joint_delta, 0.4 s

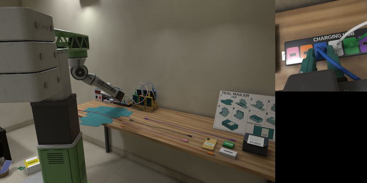R joints 65 53 -99 96 13 -76 77, 918 -211 58, 52 -38 -77, -59 -81 0, 23. Torso joints 437. Base. Camera -970 -422 626, 97 0 -25, 0 -100 -3

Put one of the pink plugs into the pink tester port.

R533511495626508402511500 T501
